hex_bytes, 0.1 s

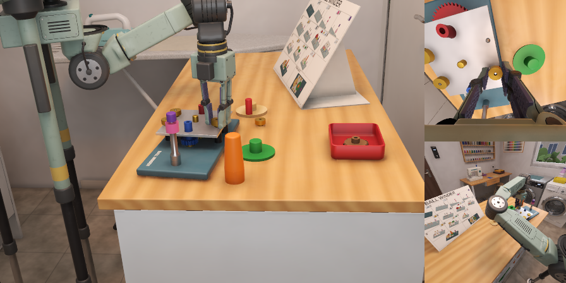R -16 395 1052, 0 100 0, 88 0 -47, 26. Base. Camera 473, -3 40 92, 100 6 0

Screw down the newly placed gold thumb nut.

800800800800803A7BD92800800800
